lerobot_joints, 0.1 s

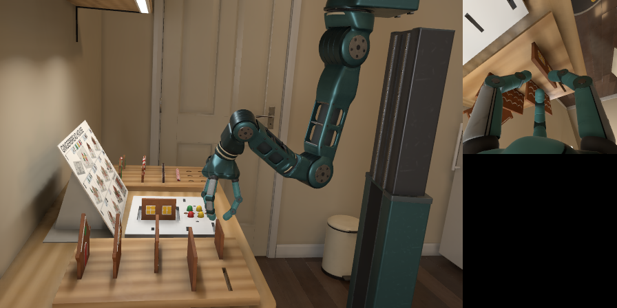R joints -28 3 123 -28 -108 -111, 386 139 115, 3 26 -97, -64 75 18, 34, tips 0 -25 153, 22 13 152, -22 13 153. Torso joints 788. Base. Camera 350 1161 513, 1 -97 -22, -100 -3 7
{"j1.pos": -27.5, "j2.pos": 3.2, "j3.pos": 123.1, "j4.pos": -28.3, "j5.pos": -107.5, "j6.pos": -111.5, "grip.pos": 23, "thumb_x.pos": 0.0, "thumb_y.pos": -25.3, "thumb_z.pos": 152.5, "index_x.pos": 21.8, "index_y.pos": 12.6, "index_z.pos": 152.4, "middle_x.pos": -22.0, "middle_y.pos": 12.7, "middle_z.pos": 152.6, "t1.pos": 788.0, "forward.pos": 0.0, "left.pos": 0.0, "turn_left.pos": 0.0}

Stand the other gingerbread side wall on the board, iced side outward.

{"j1.pos": -27.8, "j2.pos": 3.0, "j3.pos": 122.8, "j4.pos": -27.5, "j5.pos": -107.4, "j6.pos": -111.3, "grip.pos": 23, "thumb_x.pos": 0.0, "thumb_y.pos": -25.4, "thumb_z.pos": 152.5, "index_x.pos": 21.7, "index_y.pos": 12.8, "index_z.pos": 152.3, "middle_x.pos": -22.3, "middle_y.pos": 13.2, "middle_z.pos": 152.6, "t1.pos": 788.0, "forward.pos": 0.1, "left.pos": 0.0, "turn_left.pos": 0.0}
